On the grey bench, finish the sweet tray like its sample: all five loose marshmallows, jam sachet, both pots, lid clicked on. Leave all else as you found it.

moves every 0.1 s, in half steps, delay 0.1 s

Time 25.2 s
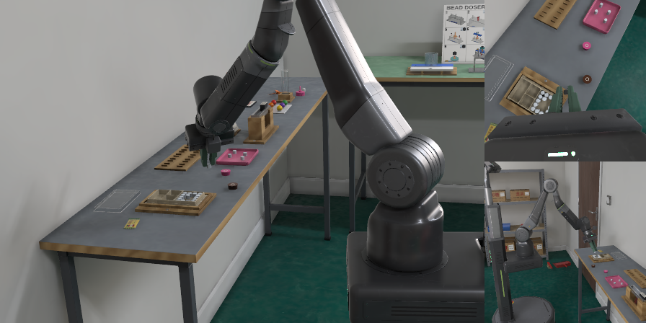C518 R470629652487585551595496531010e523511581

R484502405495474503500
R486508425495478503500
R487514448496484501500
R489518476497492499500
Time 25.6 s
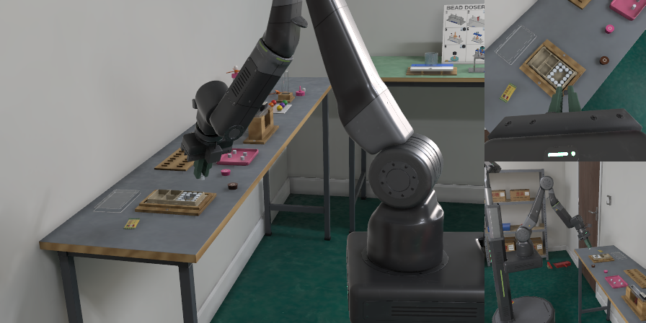C518 R467629632476586545587499548010e526507573

R493518497
R499512506
hold
hold
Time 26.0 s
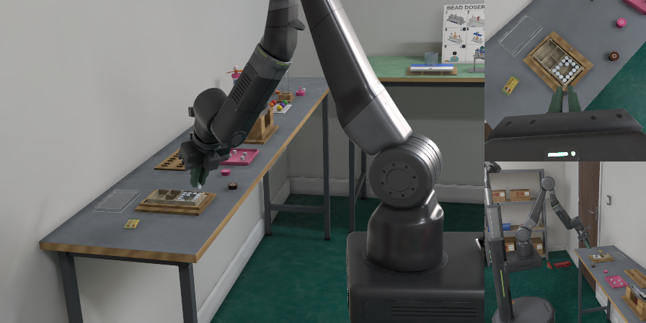C518 R465633630475587543586499552010e523509574

hold
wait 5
R500500500
hold
R501498502
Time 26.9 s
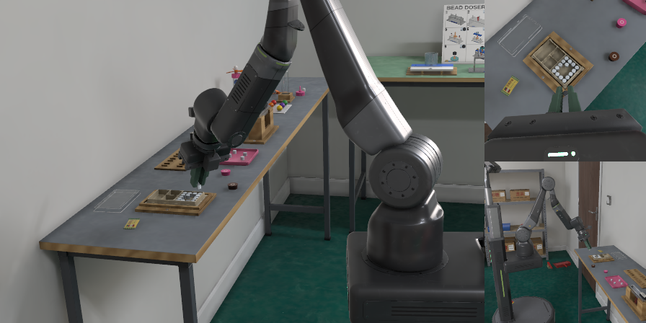C518 R465633630475587543586499552010e523509574

hold
R502498499
R500500500
R498506511
R493512526
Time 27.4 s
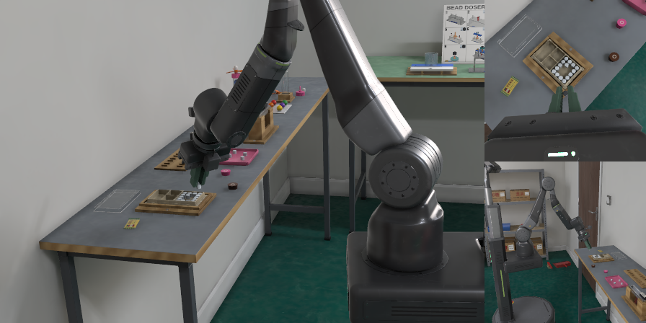C518 R465633630475587543586499552010e523509574

R489518541
R486524548
R486524548
R488520544
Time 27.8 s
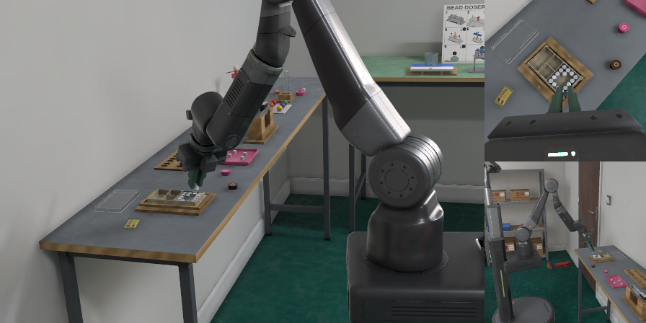C518 R462637638475587543586499551010e519513580

R492516534
R494514523
R496510512
R499510503
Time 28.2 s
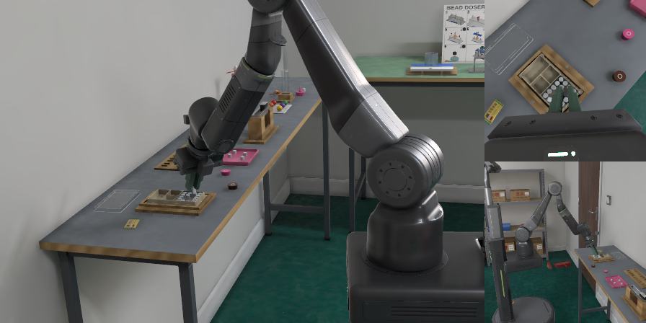C518 R460642646475587543586499552010e515517586

R501510497
R502510496
hold
R502500499
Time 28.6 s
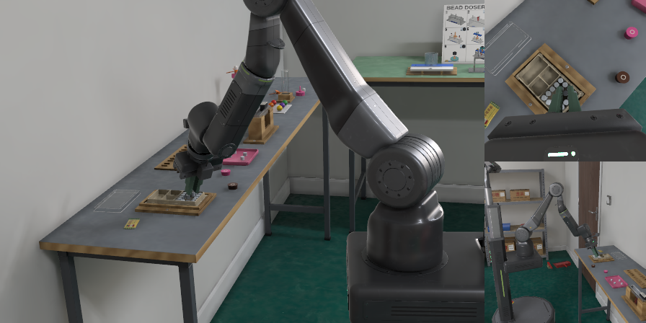C518 R460645647475587543586499551010e514519588

hold
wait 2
R502498499500500500505
hold
hold
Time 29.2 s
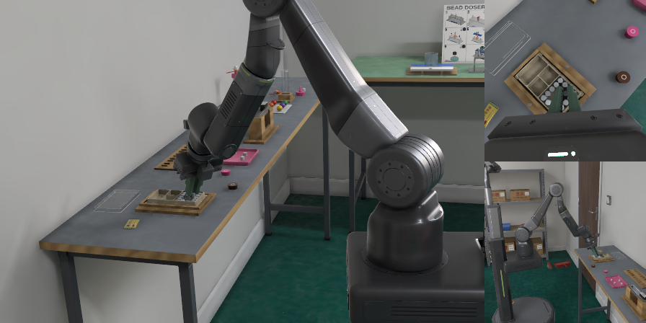C518 R460645647475587543586499552010e514519588

hold
hold
hold
R502490499
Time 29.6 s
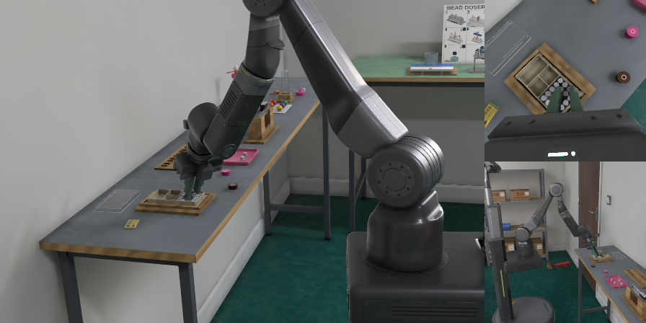C518 R460645647475587543586499551015e514519588

R502478499
R508468509502498503500
R518462527503496508500
R531466554504496509500
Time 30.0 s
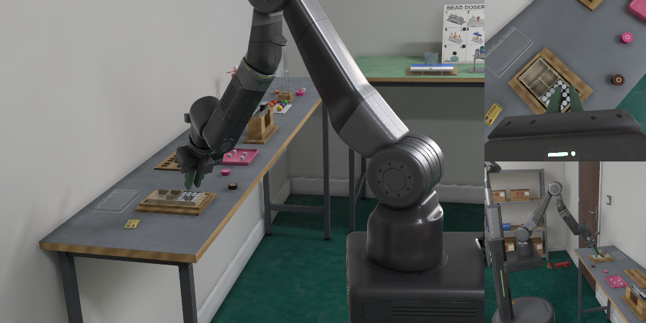C518 R461640649473586544585500552015e516517587

R540474579504494514500
R538484575503494512500
R527490547503496508500
R511490527503498505500e520502523
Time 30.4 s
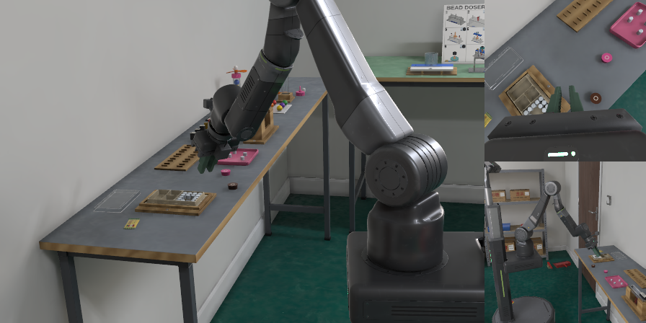C518 R468636664464582544583506556015e524516594

R506488523503498505500e526502528
R512496521499498503500e530502531
R516500516498498501500e521502524
R514496517499498503500e512502514
